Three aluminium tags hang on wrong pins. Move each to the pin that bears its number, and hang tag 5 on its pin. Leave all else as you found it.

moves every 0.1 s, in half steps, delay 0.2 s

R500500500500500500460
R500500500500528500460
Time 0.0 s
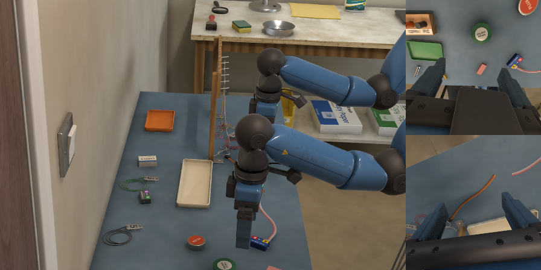C527 R548707643500600500481500402094e624670653 L528703535500600500519500598094e603670546

R500498500500572500460
R500498500500598500500
R500500500500604500500
R500500500500606500460
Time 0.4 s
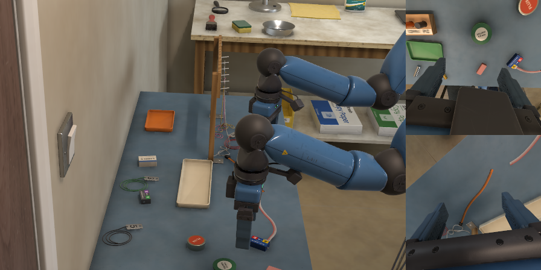C527 R548707643501600500447500415090e624670653 L528703535500600500519500598094e603670546

R500498500500606500468
R502498500500606500500
R502500500500606500500
R500500500500606500500
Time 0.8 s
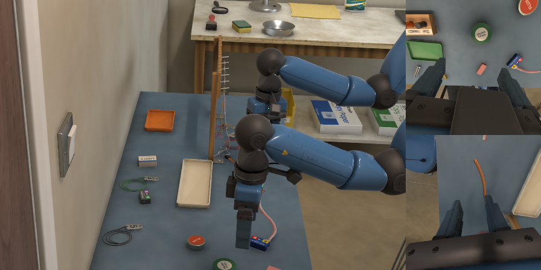C527 R547707643501600500402501480036e624670653 L528703535500600500519500598094e603670546

R500500500500606500500
R497496508494582509500
R493490519489544520500
R490486527487522528500 L502498500
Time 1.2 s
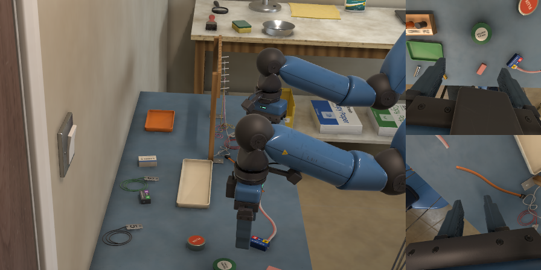C527 R547707643501600500413501550036e624670653 L528703535500600500519500598094e603670546

R489484531487516530500
R489484531485516530500
R487484528485516532500
R487484528487516532500
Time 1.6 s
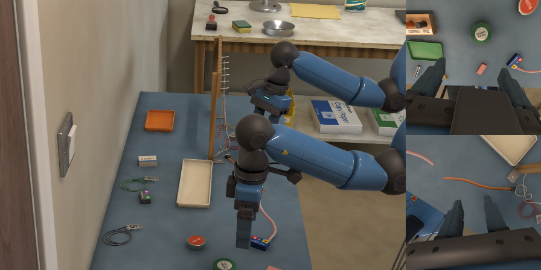C527 R545704649478597491430491571036e632674656 L528703535500600500519500598094e603670546

R489482529487516530500
R489482531487516530500
R489482531485516530500
R489482531485516530500
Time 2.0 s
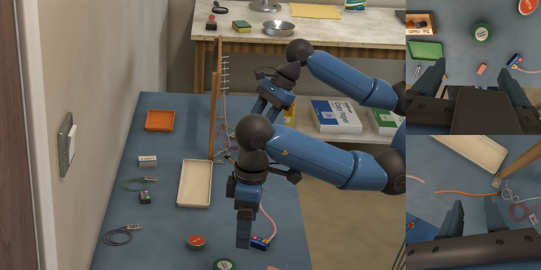C527 R542700656454588485443484581036e643677659 L528703535500600500519500598094e603670546

R489482531487516532500
R491482531487516532500
R491480533487516530500
R491480533487516530500
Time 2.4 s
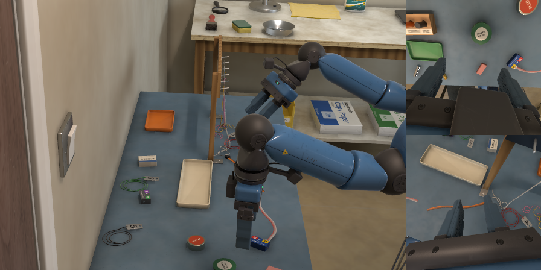C527 R540696663433572483458481589036e653679660 L528703535500600500519500598094e603670546

R491480533487516532500
R493480533485516530500
R493480533485516530500
R493478533487516532500
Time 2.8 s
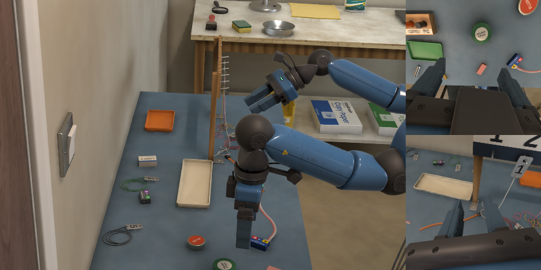C527 R538692670416552486474483595036e661679658 L528703535500600500519500598094e603670546

R493478533487516532500
R492478535487516530500
R495480534487516530500
R495480534485516530500
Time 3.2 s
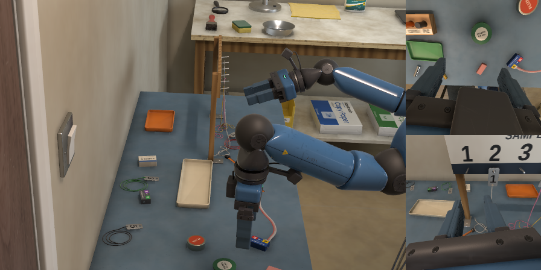C527 R536687678405530492489490599036e667679657 L528703535500600500519500598094e603670546

R494478536485516530500
R498484528490512523500
R500494512496506510500
hold
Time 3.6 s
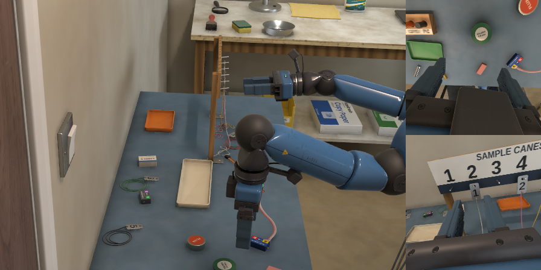C527 R535683685400507502502499600036e668679656 L528703535500600500519500598094e603670546

hold
hold
hold
R468508497
R438514496500498500500
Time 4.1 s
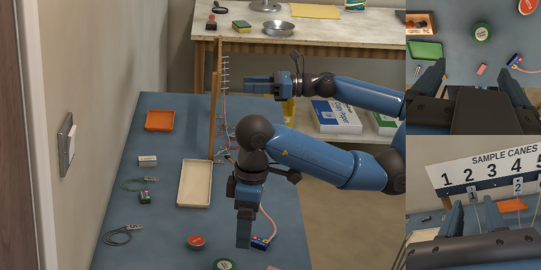C527 R535682686400505504504500600036e668679656 L528703535500600500519500598094e603670546

R441510499
R462506500500500500500
R474502500
R478500501
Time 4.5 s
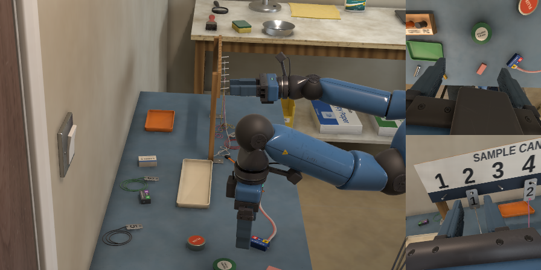C527 R524685686400505503503500600036e660679659 L528703535500600500519500598094e603670546

R486500500
hold
hold
R500498500500500500478
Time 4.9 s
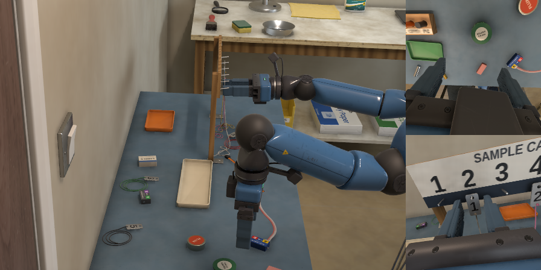C527 R520685686400505503503500600036e655679661 L528703535500600500519500598094e603670546

hold
R502500500
R502500500
hold
hold
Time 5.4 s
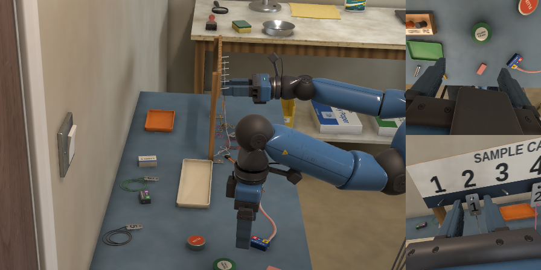C527 R520685686400505503503500600036e655679661 L528703535500600500519500598094e603670546

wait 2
R500500500500500500492
R502498500
R508496499
R516494501
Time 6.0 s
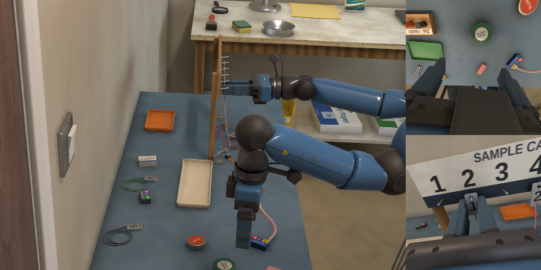C527 R520685686400505503503500600020e655679661 L528703535500600500519500598094e603670546

R524494500
R527492494
R528494466500500498500
R520494440
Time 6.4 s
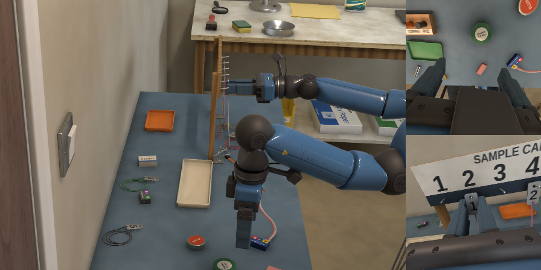C527 R522684686400505503503500600019e658679660 L528703535500600500519500598094e603670546

R501498441500500498500
R483502457
R483502477498498498500
hold
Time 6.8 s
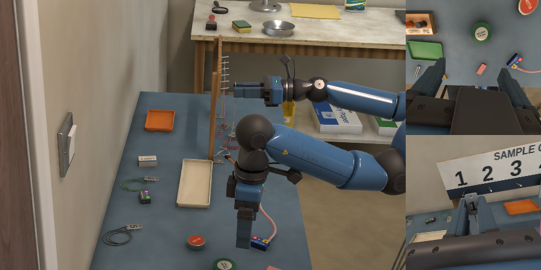C527 R527683676400507503503500600019e663679658 L528703535500600500519500598094e603670546

hold
hold
R500498500
hold
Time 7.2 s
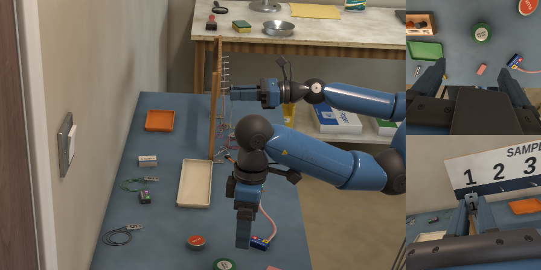C527 R524684673400508502502500600019e662679658 L528703535500600500519500598094e603670546

hold
R496502501
R489504502
R488504502
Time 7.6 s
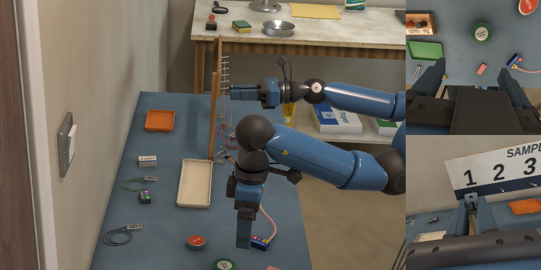C527 R524683673400508502502500600019e662679658 L528703535500600500519500598094e603670546

R486504500
R484504499
R482502499
R490502500
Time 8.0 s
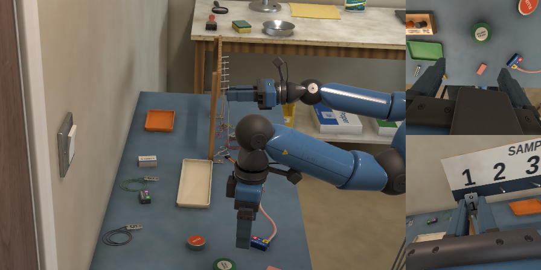C527 R522684673400508502502500600019e659679659 L528703535500600500519500598094e603670546

hold
hold
hold
hold
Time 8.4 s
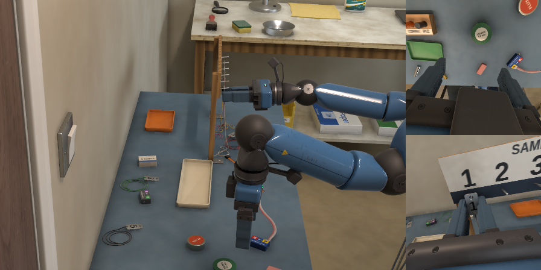C527 R519685673400508502502500600019e657679659 L528703535500600500519500598094e603670546

R500500500500500500516
hold
hold
R500498500
hold
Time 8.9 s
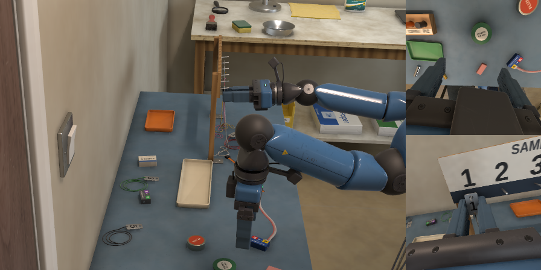C527 R519685673400508502502500600019e657679659 L528703535500600500519500598094e603670546

hold
R504500499
R520498499
R536498504
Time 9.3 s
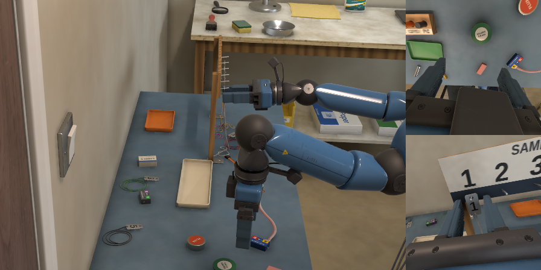C527 R519685673400508502502500600035e657679659 L528703535500600500519500598094e603670546

R541498523
R535498546
R519498572502502502500
R507500594
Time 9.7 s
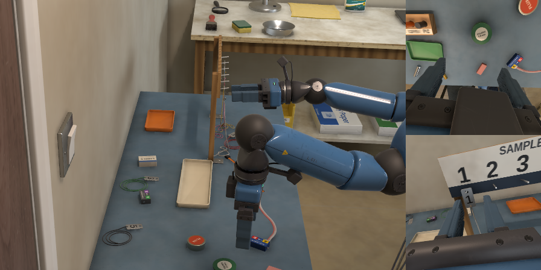C527 R527685677400508502502500600035e663679658 L528703535500600500519500598094e603670546

R502500604500500502500
R500500603500500502500
R496500590
R490500575500502502500
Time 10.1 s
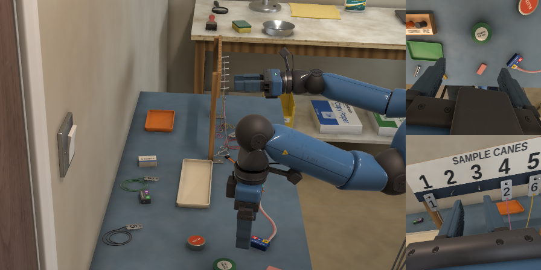C527 R528684697400506503503500600035e660679660 L528703535500600500519500598094e603670546

R491500543
R496500514
R500498500
hold
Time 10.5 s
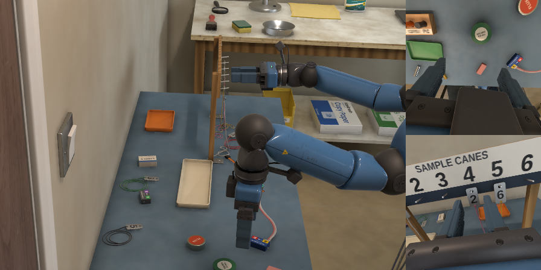C527 R527685711400505503503500600035e653678665 L528703535500600500519500598094e603670546

R498500498
R488500500
R478500501
R471500502
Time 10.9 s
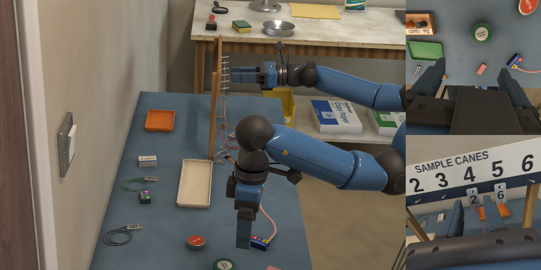C527 R526684710400505503503500600035e652678665 L528703535500600500519500598094e603670546

R473500502
R484500499
hold
hold
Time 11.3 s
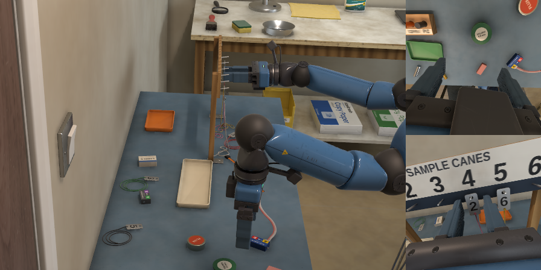C527 R521685711400505503503500600035e648678667 L528703535500600500519500598094e603670546

R502498500502500500479
hold
hold
hold
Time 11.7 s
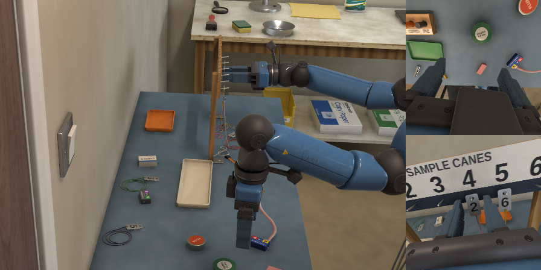C527 R521684711400505503503499600035e648677668 L528703535500600500519500598094e603670546

hold
hold
hold
R500500500500498500492
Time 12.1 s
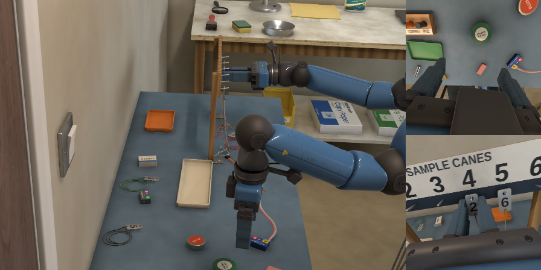C527 R520684711400505503503499600020e648677668 L528703535500600500519500598094e603670546

hold
hold
hold
hold
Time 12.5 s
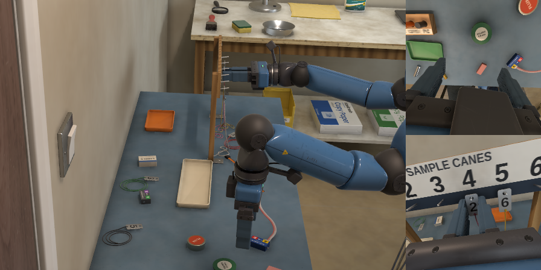C527 R520685711400505503503499600020e647677668 L528703535500600500519500598094e603670546

R508496499
R516494501
R524492500
R531492497
R532494479
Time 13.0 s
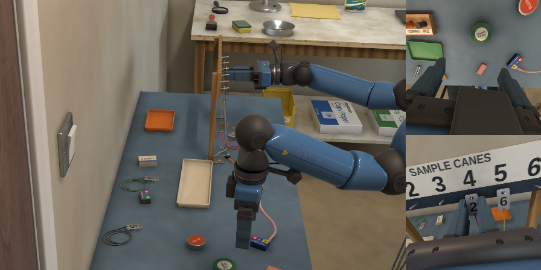C527 R523684711400505502502499600019e649678667 L528703535500600500519500598094e603670546

R529494458
R516494436498500500500
R503496419498502498500
R493498414
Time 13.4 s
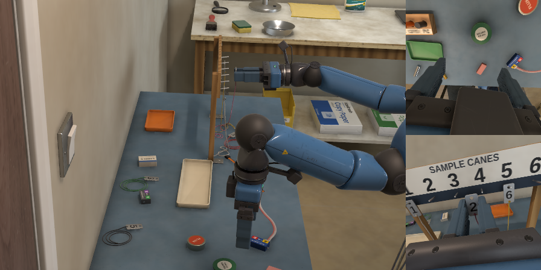C527 R529683704400505503503499600019e656679663 L528703535500600500519500598094e603670546

R490500420
R484502449500498500500
R476504482
R482502497
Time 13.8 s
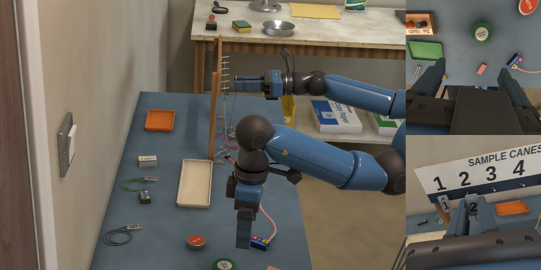C527 R528683686400506504504500600019e662679658 L528703535500600500519500598094e603670546

hold
hold
hold
hold
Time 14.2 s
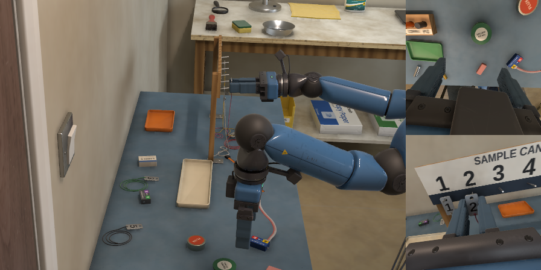C527 R525683686400506503503500600019e659679659 L528703535500600500519500598094e603670546

hold
hold
R496502501
R490504500
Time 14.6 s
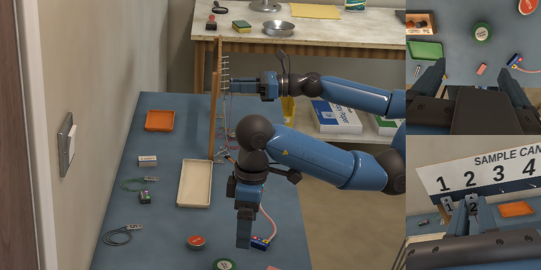C527 R525683685400506503503500600019e660679659 L528703535500600500519500598094e603670546

R486502500
R486504500
R484504501
R484504501
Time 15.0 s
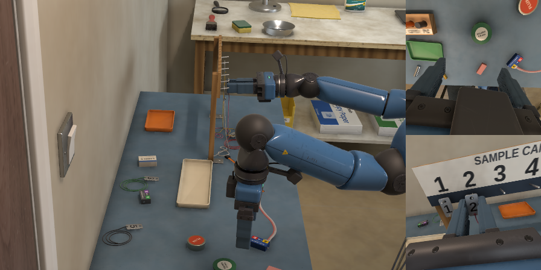C527 R522684686400506503503500600019e658679660 L528703535500600500519500598094e603670546

R490502500
hold
R500500500
hold
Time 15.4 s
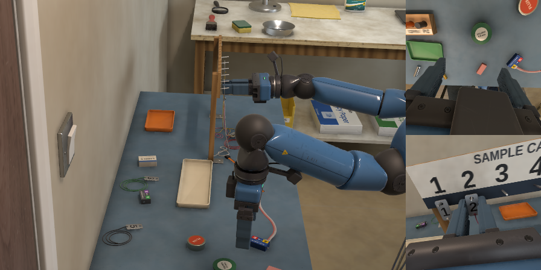C527 R520684686400506503503500600019e655679661 L528703535500600500519500598094e603670546

hold
R500500500500500500516
hold
hold
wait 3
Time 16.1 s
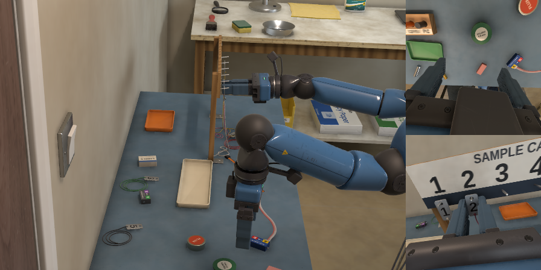C527 R519685686400506503503500600026e655679661 L528703535500600500519500598094e603670546

R504498501
R520498499
R536498502
R542496519
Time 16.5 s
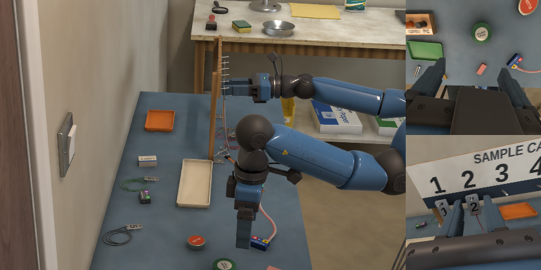C527 R520684686400506503503500600035e655679661 L528703535500600500519500598094e603670546

R536496540
R521500570
R507502594
R502500604
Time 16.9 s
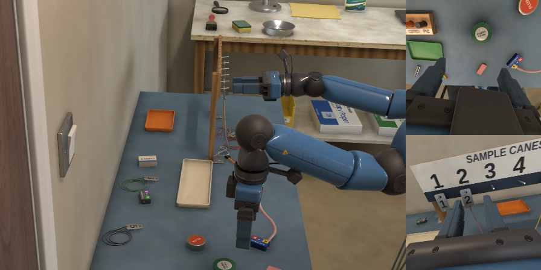C527 R528684690400506503503500600035e661679659 L528703535500600500519500598094e603670546

R502502604500500502500
R497502595
R490500579
R491498547
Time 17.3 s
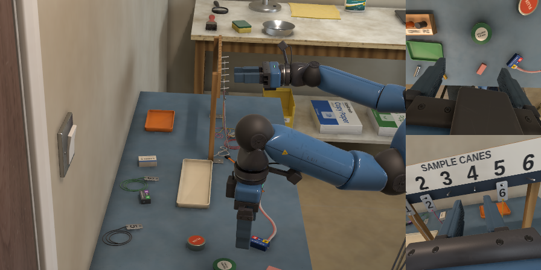C527 R529684712400505502502500600035e653679665 L528703535500600500519500598094e603670546

hold
R500500500
hold
hold
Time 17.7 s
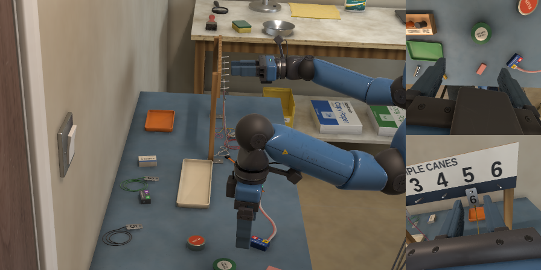C527 R527684723400505502502500600035e648677671 L528703535500600500519500598094e603670546

hold
R488500500
R476500500
R471500502
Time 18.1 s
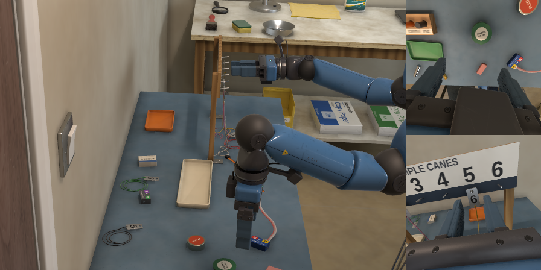C527 R527684723400505503503500600035e648677671 L528703535500600500519500598094e603670546

R476500500
R486502500
hold
R502500500500502500500
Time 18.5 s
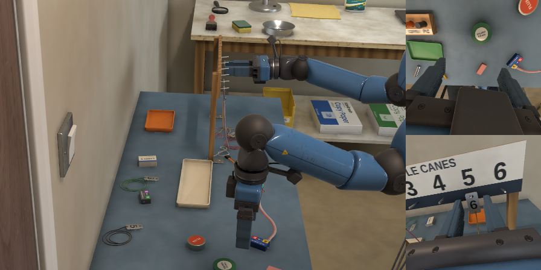C527 R522685723400505503503500600035e644676673 L528703535500600500519500598094e603670546

R502498500500502500479
hold
hold
hold
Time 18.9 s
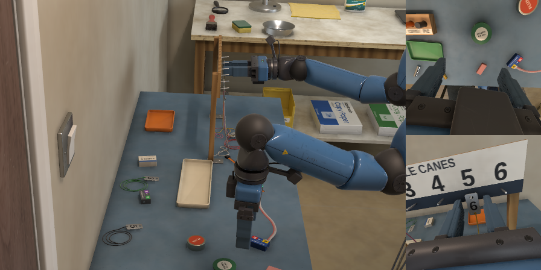C527 R521685723400505504504500600035e644676673 L528703535500600500519500598094e603670546

hold
hold
R500500500500500500492
hold
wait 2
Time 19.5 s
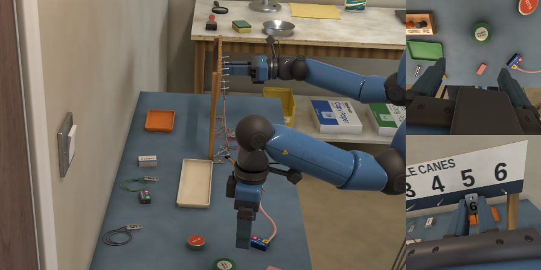C527 R521685723400505504504500600019e644676673 L528703535500600500519500598094e603670546

R508496499
R516494499
R524492500
R528492504
R530494531
